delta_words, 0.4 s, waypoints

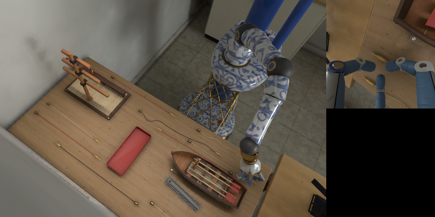R 484 1107 228, 33 89 -30, -65 45 61, 22, tips 0 -19 132, 16 9 132, -16 9 132. Base. Camera 1152, 5 88 47, 100 -6 0

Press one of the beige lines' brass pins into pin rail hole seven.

R right 12 down 39 near 12 ccw 3t500500500i500500500m500500500 B500500500
